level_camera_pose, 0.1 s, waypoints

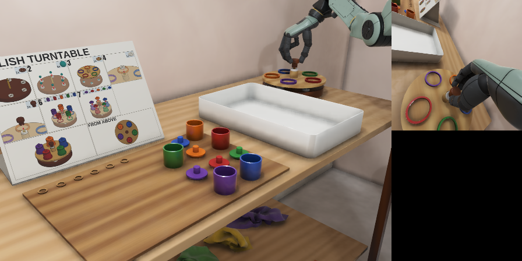R 390 309 1478, 1 100 -3, -100 1 3, 24, tips 19 34 148, 30 76 150, 8 78 150, -13 52 67. Base. Camera 1245, 0 38 92, 100 1 0
R597577620501600497400501503024t500500500i500500500m500500500r500500500 B500500500

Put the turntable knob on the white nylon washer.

R597578620501600497407502536009t501512497i499496499m500492497
